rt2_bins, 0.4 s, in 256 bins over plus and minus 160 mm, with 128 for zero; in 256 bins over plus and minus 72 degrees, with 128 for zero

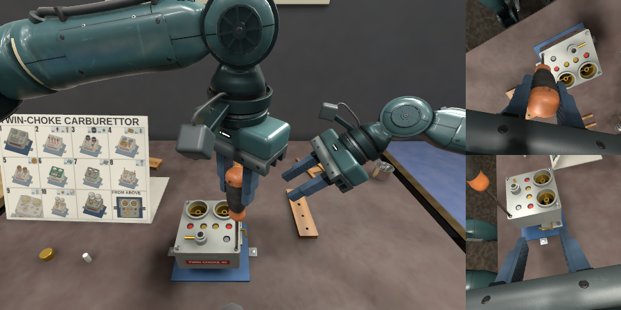R 415 -118 219, 1 72 -70, 100 0 1, 43. L 335 -7 290, 0 1 -100, 65 76 0, 31. Base. Head 0 37. Camera 116 0 519, 80 0 -60, 0 -100 0

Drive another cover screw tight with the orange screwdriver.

0 128 128 128 128 128 128 155 128 128 134 128 128 105 255 128 128 128 128 128
